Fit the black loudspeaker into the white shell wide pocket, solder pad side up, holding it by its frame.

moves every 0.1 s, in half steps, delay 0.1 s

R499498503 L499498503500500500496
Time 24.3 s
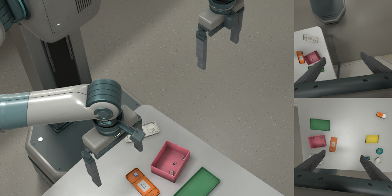C552 R463766411500600500428500431128e379711420 L532757495500600500572500569128e552702577

L497504497500494500500
L491510489500486500496
L483520477500472500496
L479530466500462500496
L474536459499454503496
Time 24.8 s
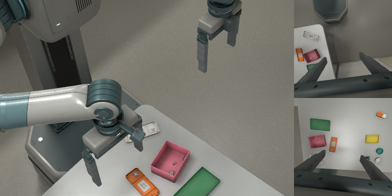C552 R463766411500600500428500431128e379711420 L530760492500600500564500577118e551702574

L471540454499450503496
L471540454499448503496
L471540454498448501496
L471540454498448501496e482514449
L469540452498446501496e480512448
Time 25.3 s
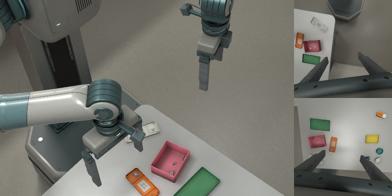C552 R463766411500600500428500431128e379711420 L525768483499600500535501594108e548705565

L471542452498446501496e479512450
L471542452499446503496e478514449
L471542454499448503496
L471540454499448503496
L471542454498448501496
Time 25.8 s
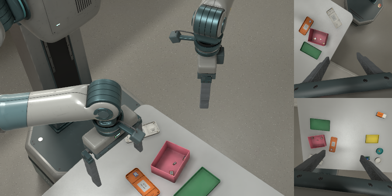C552 R462766411500600500428500431128e379711420 L519776473498600499499501600098e544707556

L471540454498448501496
L471540452498448501496
L471540454498446501496
L471542452498446501496
L471542454498446501496
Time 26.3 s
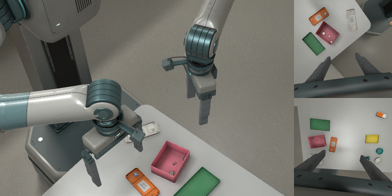C552 R462766411500600500428500431128e378711420 L514784463497600498464501593088e539711547

L471542454499448503496e469522452
L475544456499448503496
L476548460499448503496
L478552464498448501496
L480554469498448501496
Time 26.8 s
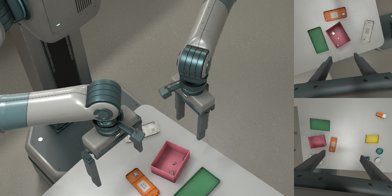C552 R462766411500600500428500431128e378711420 L509793454497600497434500575078e534715538

L481556471498448501496
L485552476498452501496
L488544481498460501496
L493532488498472501496
L495518493498484501496
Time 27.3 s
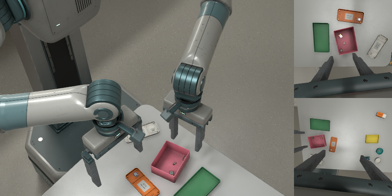C552 R462766411500600500428500431128e378711420 L506803450497600496415500552068e531720533

L497506499498492501496
L498500501500498500496
L499498503500500500496
L499498503500500500496
L499498503500500500496
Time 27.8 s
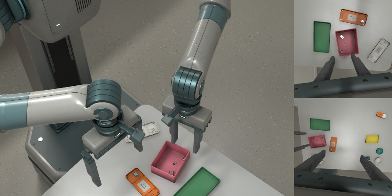C552 R462766411500600500428500431128e378711420 L506804449497600496413500550058e530721533

L499498503500500500496
L501498502500500500496
L501498502500500500496
L502498504500500500496
L500498504500500500496e497498499
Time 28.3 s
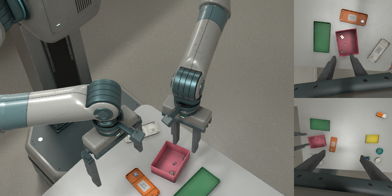C552 R462766411500600500428500431128e379711420 L506804449497600496413500550048e530721533

L500498504498500501496
L499496503498500501496
L499498503500500500496
L501498502500500500496
L501498502500500500496
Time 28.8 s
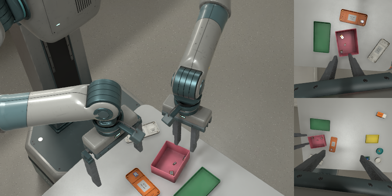C552 R462766411500600500428500431128e379711420 L506804449497600496413500550036e530720533

L500498504500500500496
L500498504500500500496
L500498504499500498496
L501498502499500498496
L501498502500500500496
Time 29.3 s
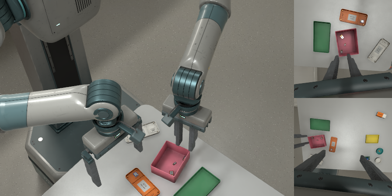C552 R462766411500600500428500431128e379711420 L506804449498600496413500550028e530720533

L499498503500500500496
L499498503500500500496
L499498503500500500496
L500498504500500500496
L502498504500500500496
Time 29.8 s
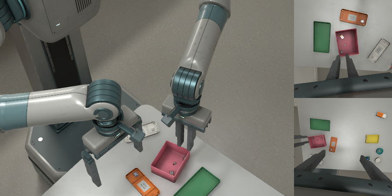C552 R462766411500600500428500431128e379711420 L506804449498600496413500550018e530720533

L500498504500500500496
L501498502500500500496
L499498503498500501496
L499498503498500501497
L499498503500500500497
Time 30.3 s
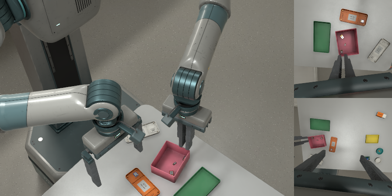C552 R462766411500600500428500431128e379711420 L506804449497600495413500550008e530720533

L501498502500500500500
L499498503500500500497
L496498495
L490496487
L485496480
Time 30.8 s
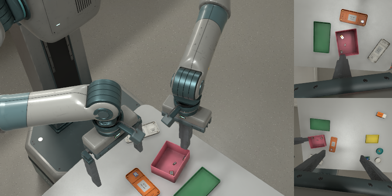C552 R462766411500600500428500431128e378711420 L506804448497600496413500550000e530721532

L484498478
L487498484
L492498491497500499500
hold
hold
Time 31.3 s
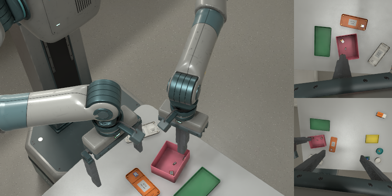C552 R462766411500600500428500431128e379711420 L503804445498600495413500550000e527721529

hold
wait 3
L501496506
hold
hold
hold
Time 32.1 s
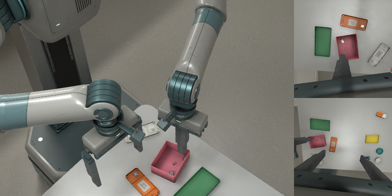C552 R462766411500600500428500431128e379711420 L504804445498600495413501550000e527721530

hold
L501518502
L501540502
L501560502503500501500e490538487
L500568500
L498556501
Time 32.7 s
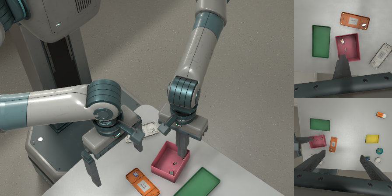C552 R462766411500600500428500431128e379711420 L504811445497600496413500550000e527725528

L496542502
hold
L498510505
L491502508
L482500510
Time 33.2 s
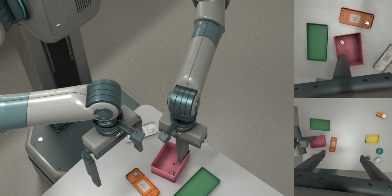C552 R462766411500600500428500431128e379711420 L503817445497600496413500550000e526728528

L475498513e491476495
L475498513e479450487
L482492510e480450489
L492486508e487464495
Le491482495
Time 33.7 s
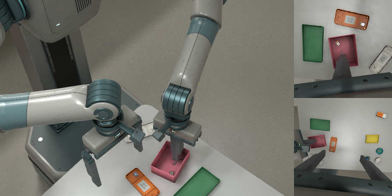C552 R462766411500600500428500431128e379711420 L499817446498600496413500550000e524721527

hold
L501494502
L499496503
hold
hold
L503498497494500502516
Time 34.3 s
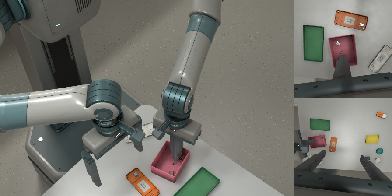C552 R462766411500600500428500431128e379711420 L499815446497600496413500550000e524719527

L504498489491500504500
L504498489
hold
L502498499
hold
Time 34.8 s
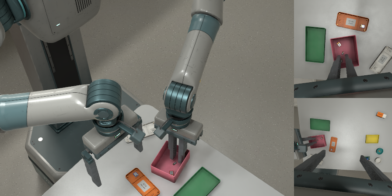C552 R462766411500600500428500431128e379711420 L500815445496600492413500550016e525720528

hold
hold
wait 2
L510498502504500498496
L519498503505498496500
L517498504505498496497
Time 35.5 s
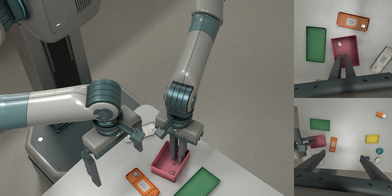C552 R462766411500600500428500431128e379711420 L501815445496600493413500549012e525720527

L510498502504500498500
L503498503502500499497
hold
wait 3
L500504504
L500510504
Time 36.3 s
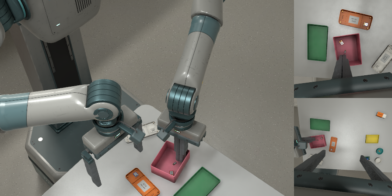C552 R462766411500600500428500431128e379711420 L502815445497600495413500549000e524720527

L500512504502500499500
L498506505
L492502508
L487498510
L489492509
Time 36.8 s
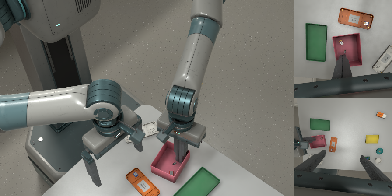C552 R462766411500600500428500431128e379711420 L502817445498600496413500549000e524721526

L493486505
hold
L499490503
hold
hold
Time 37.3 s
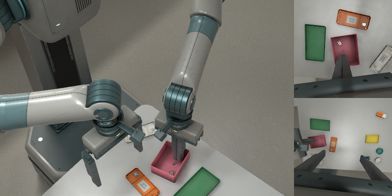C552 R462766411500600500428500431128e379711420 L501816446498600496413500549000e524720527

hold
L497498499494502502516
L494498496491502504500
hold
L497498499
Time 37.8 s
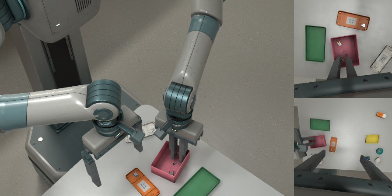C552 R462766411500600500428500431128e379711420 L500816445496600493413500550016e525720528

hold
hold
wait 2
L501498502495498504500
L503500501492498506500
L504502500490498507500
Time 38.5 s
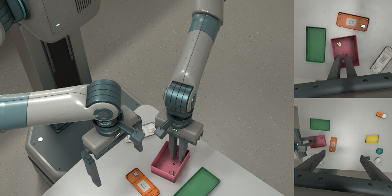C552 R462766411500600500428500431128e379711420 L500816445495599490413500549016e527721529

L504502498490500507500
L502504499
L501506502
hold
hold
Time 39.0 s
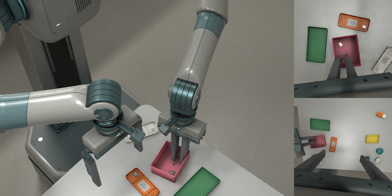C552 R462766411500600500428500431128e378711420 L501817444492599486413500549016e529722531

L501500502
hold
hold
L499498503
L499498503500500500497
hold
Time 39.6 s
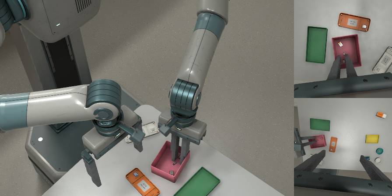C552 R462766411500600500428500431128e379711420 L501817444492599486413500549016e529722531

L499498503500500500497
hold
L500498504500498500497
hold
hold
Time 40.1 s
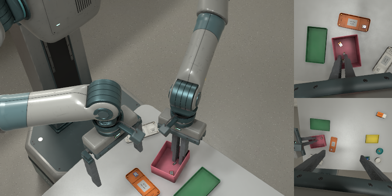C552 R462766411500600500428500431128e379711420 L501817444492599486413500549010e529722531

hold
hold
L501474502
L499450503e496472502
L497420503498502501500
L493406509497506499500
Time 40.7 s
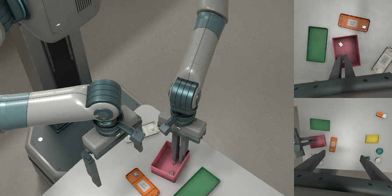C552 R462766411500600500428500431128e379711420 L501813444492599486413500549010e529719532

L481420526494516501500
L469446544491528499500
L458474559487538501500
L450490567487544501500e538488547
L449498570486546502500e537496545
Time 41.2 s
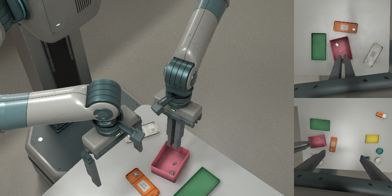C552 R462766411500600500428500431128e379711420 L495802452490598482423504563010e534711539

L448500570486546502500e534496544
L446502571486546502500
L446502571486544502500
L446504571486544502500
L449510568486544502500
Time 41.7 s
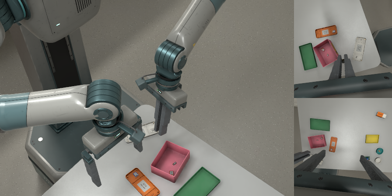C552 R462766411500600500428500431128e378711420 L486802463484596477442510581010e540710548

L458530555487540501500
L469550539489534500500
L482564523492526501500
L490562513494518502500e508546499
L496546506e502532495
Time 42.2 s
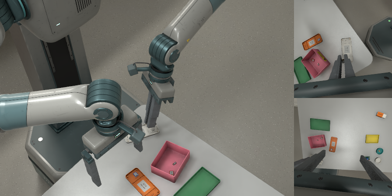C552 R462766411500600500428500431128e379711420 L479811471477594474464517592010e544718551

L498524505498506501500e501516497
Le498508496
hold
hold
hold
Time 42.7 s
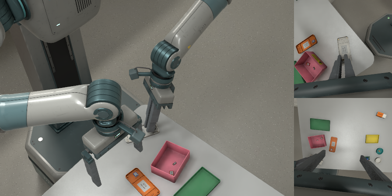C552 R462766411500600500428500431128e379711420 L479814472476593474466517593010e544719551

L501504502
L501508502501498497500
L499510503
L499508503
L500504504
hold
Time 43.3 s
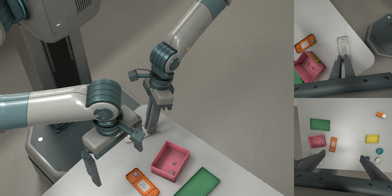C552 R462766411500600500428500431128e379711420 L479816472477594474466517592010e544720550

hold
L502498506
hold
hold
hold
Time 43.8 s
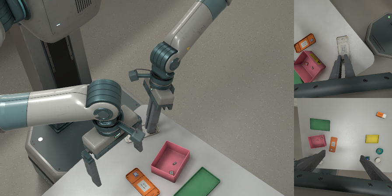C552 R462766411500600500428500431128e379711420 L479816472477594474466517592010e544720550

L499498503
hold
hold
hold
L499498503498498501500
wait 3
L500498504501500502500
hold
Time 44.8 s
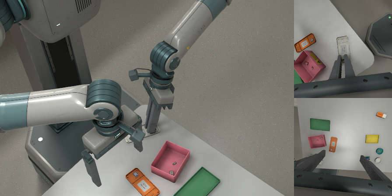C552 R462766411500600500428500431128e379711420 L479816472477594473465518592010e544720551

L501498502
hold
hold
hold
L500498504
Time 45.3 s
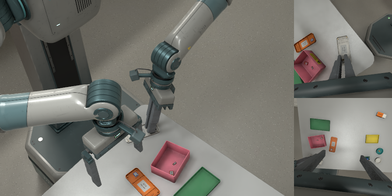C552 R462766411500600500428500431128e379711420 L479816472476594474465517592010e544720551

hold
hold
hold
L499498503498500501504
hold
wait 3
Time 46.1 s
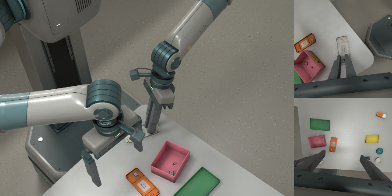C552 R462766411500600500428500431128e379711420 L479816473476593473465517592014e545720551

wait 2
L501494502504500500500
L501492502507500501500
L501490502515500504500
L501494502520502507500
L501496502523502508500
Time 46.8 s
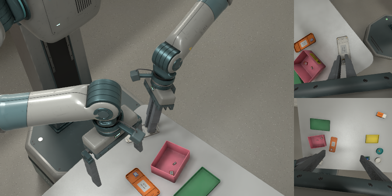C552 R462766411500600500428500431128e379711420 L479815472475594479465511593014e544720550

L499498503521502508500
hold
L500498504508500503500
hold
hold
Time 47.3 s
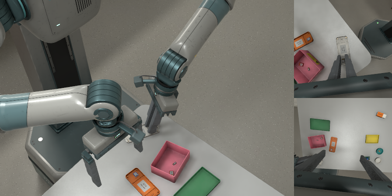C552 R462766411500600500428500431128e379711420 L479815473471595488465501594014e543722548

hold
L501498502500500500496
hold
L501498502500500500497
hold
L499498503500500500497
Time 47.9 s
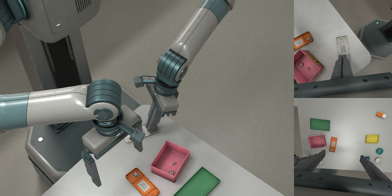C552 R462766411500600500428500431128e379711420 L479815473471595489465501594003e543722548

L498498501
L500500500
L500504500
L501506502
L499508503
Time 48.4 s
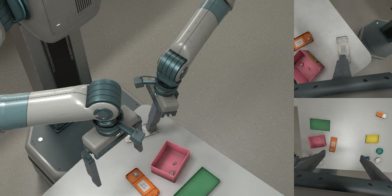C552 R462766411500600500428500431128e379711420 L479815472471595489465500594000e542723547

L499508503
hold
hold
L499492503
L499484503
